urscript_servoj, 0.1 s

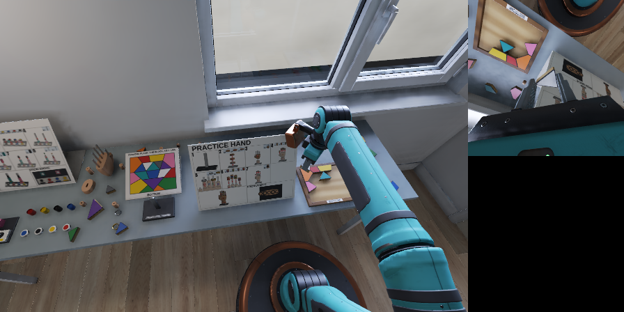R joints 24 -21 118 1 82 -48, 413 -154 222, 0 1 -100, -41 91 1, 40. Camera 140 298 898, 51 -26 -82, -45 -89 1
servoj([0.4200, -0.3584, 2.0605, 0.0114, 1.4391, -0.8452])
rq_move(161)

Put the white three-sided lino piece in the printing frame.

servoj([0.5763, -0.2905, 2.0488, -0.0015, 1.3819, -0.7903])
rq_move(168)
